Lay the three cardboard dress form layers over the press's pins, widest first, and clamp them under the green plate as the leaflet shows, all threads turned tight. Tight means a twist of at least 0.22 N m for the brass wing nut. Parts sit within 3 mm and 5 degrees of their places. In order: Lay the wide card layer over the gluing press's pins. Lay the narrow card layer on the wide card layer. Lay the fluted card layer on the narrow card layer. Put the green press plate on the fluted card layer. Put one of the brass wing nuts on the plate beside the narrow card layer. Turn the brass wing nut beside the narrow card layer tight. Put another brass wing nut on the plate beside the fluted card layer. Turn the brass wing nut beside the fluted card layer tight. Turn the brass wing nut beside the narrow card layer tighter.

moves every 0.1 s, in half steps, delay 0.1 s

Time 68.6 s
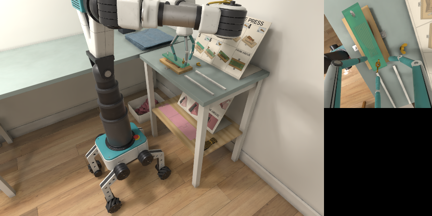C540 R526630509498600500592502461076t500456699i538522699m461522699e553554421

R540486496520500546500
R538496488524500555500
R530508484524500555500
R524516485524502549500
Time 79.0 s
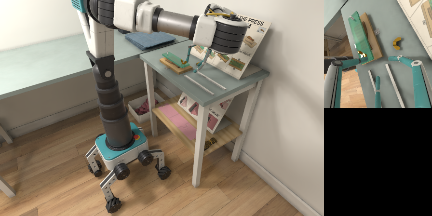C540 R539634504456588519581548465074t500458699i538522699m461522699e547557402

R505466515515458480500t500510500i490494500m510494500
R512484527525426467500t500504500i490494500m510494500e511494530
R516492537532400458500t500504500i495497500m505497500e513498540
R520494541534382452500t500501500i499499500e515498548
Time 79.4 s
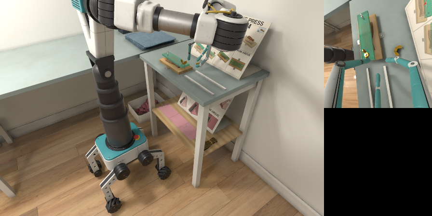C540 R543631508466593515594533511053t500467699i528516700m471516699e549556406

R521496543531372451500t500507500i494497499m506497499e515498548
R521496543526366454500t500501500i499500500m502499500
R522496545519364454500
R522496545514364457500
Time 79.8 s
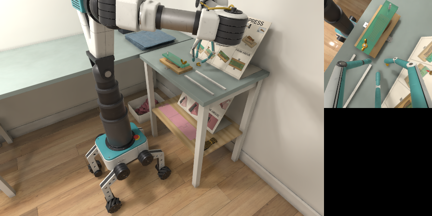C540 R548631515482598509562504578049t500469699i526516699m474515699e551556416

R520498546507362457500m499501500e511496559
R519504544502362460500i501500500e510492561
R519506544496362462500e508490562
R516512537490374467500e506496552
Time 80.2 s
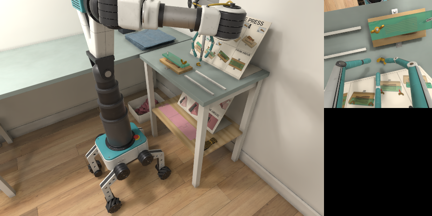C540 R553632522501600503486497599050t500468699i527516700m473516699e553555426

R512514527488392473500e503498542
R505512517490426483500e501498528
R501506508495460489500
R499502503498484495500
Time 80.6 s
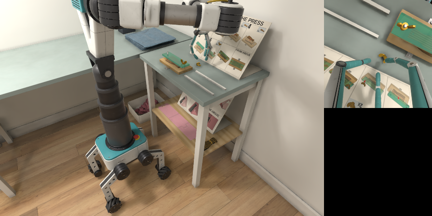C540 R555634524510599500448505585050t500468699i527516700m473516699e553554433

hold
R498498501
R498498501500500500500
hold
R498500501
R496512502
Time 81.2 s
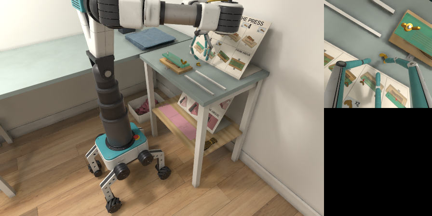C540 R555634524511599500447505585050t500468699i527516700m473516699e553554433

R496522502500498500500
R496526502
R498522501
R497518499
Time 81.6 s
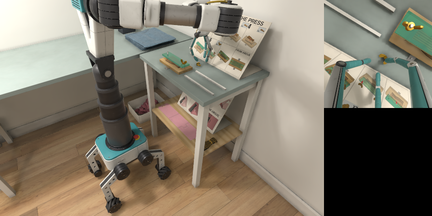C540 R555638524510599500446505584050t500468699i527516700m473516699e553556433

R495512498
R487508499
R479506498
R476508500
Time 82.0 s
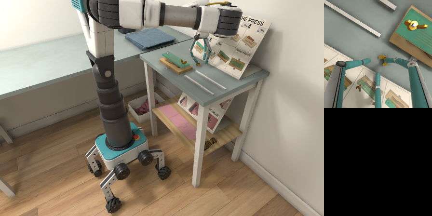C540 R554640524510599500446505584048t500468699i524514698m473516699e553557433

R476510500
R479514498i506503502
R481516497499500503500t500503500i501500502m503498500
R482506499499500513500t500502500i497498500
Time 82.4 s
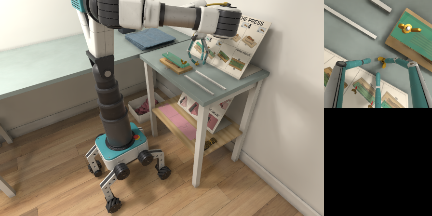C540 R551642524510600500446505584050t500469699i528516700m473516699e553559433

R480496500501500522500t500507499i490494498m509494498
R487492501499500518500t500502500i498499500m501499500
Rt500504499i495497499m505497499
Rt500499501i503502501m497502501
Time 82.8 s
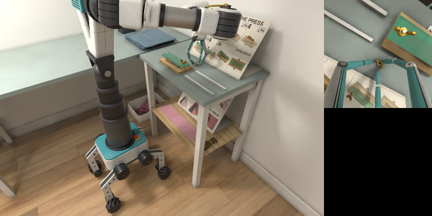C540 R548642524501600500446500584038t500474699i521512699m479512699e553559433

hold
hold
R493498499500506500500
R488498499502510499500t500503500i498499500m502499500
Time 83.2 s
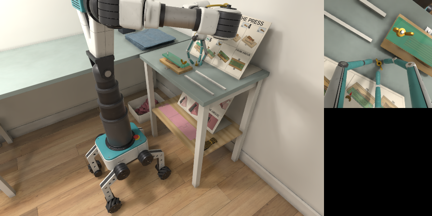C540 R548642524500600500446500584041t500473700i523513699m477513699e553559433

R488500499502510499500t500505500i496498500m504498500
R493504499t500505500
R496510500t500505500i496498500m504498500
R496514502t500501500i499499500m501499500
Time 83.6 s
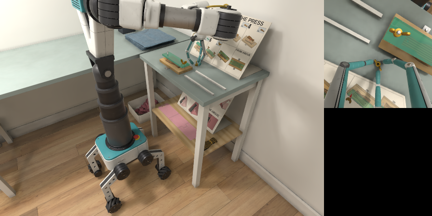C540 R547642524500600501450500587032t500478700i520512699m480511699e553560432

R496512502t500505498i493496498m506496498
Rt500502500i498499500m501499500
Rt500508500i494497500m505497500
Rt500500501i501501501m499501501
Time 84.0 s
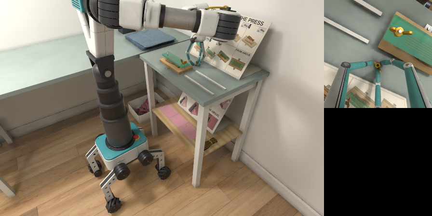C540 R546644524500600500450500587023t500483699i515509699m484509699e553561433

Rt500503499i494496499m506497499
Rt500507497i488493496m512494496
Rt500511496i485491495m515492495
hold
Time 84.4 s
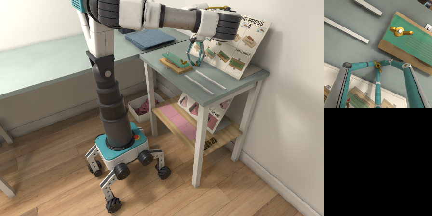C540 R546644524500600500450500587013t500487698i511507699m490506698e553561433

Rt500508498m510495497
R497494499
R497482499
R495462502500498500500
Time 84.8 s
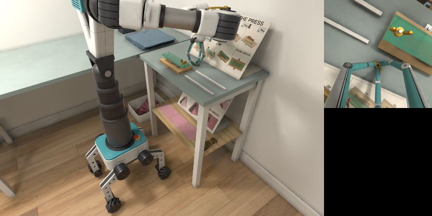C540 R546644524500600500450500587012t500487698i511507699m490506698e553560432

R478428510500484500500e506462508
R453404523500466500500e508450523
R414412542500452500500e506456548
R379442558498446501500
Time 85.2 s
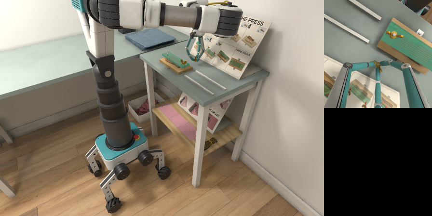C540 R542633526500600501441499581012t500487698i511507699m490506698e554554436

R356472570498444501500
R347488574498444501500
R349494573500444500500
R361496566500450500500i489491495
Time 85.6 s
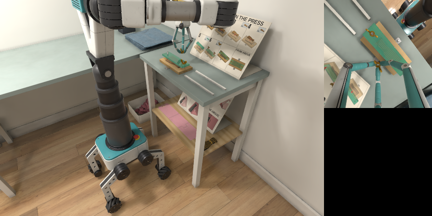C540 R519628537500600500418500557012t500487698i511507699m490506698e552553455

R402498545500464500500
R447498523
R481498506
hold
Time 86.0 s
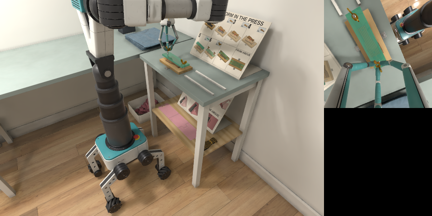C540 R504628544500600500408500540012t500487698i511506699m490505698e549554465

hold
hold
R496500502
R496502502
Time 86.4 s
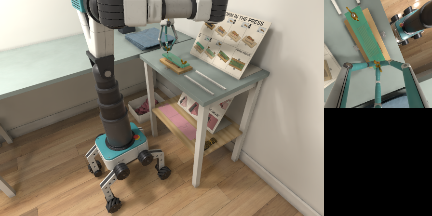C540 R504628544500600500408500540012t500487698i511506699m490505698e549554465

R498506501
R498510501e501500497
R498516501
R498520501
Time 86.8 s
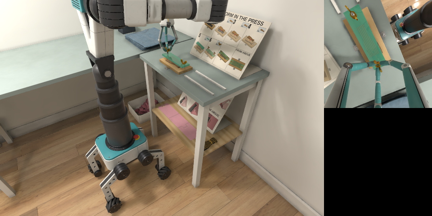C540 R504630544500600500408500540012t500487698i511506699m490505698e549554465

hold
R498508501
hold
hold
